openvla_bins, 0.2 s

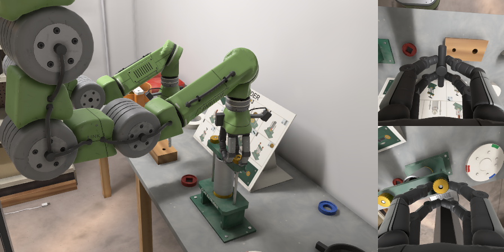R 115 86 953, -3 89 46, 19 46 -87, 24, tips 18 -20 146, 18 20 146, -18 6 141, -18 -6 141. L -68 -8 1282, -2 89 45, -47 -41 78, 8, tips 19 13 146, 18 -11 146, -18 -11 146, -18 12 146. Base. Camera 756, 2 -89 -46

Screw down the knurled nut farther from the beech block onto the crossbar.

128 125 133 126 202 165 18 128 128 128 128 128 128 128 129 129 128 128 128 128 128 128 128 128 128 0 128 128 128 128 128 128 128 128 128 128 128 128 128 128 128
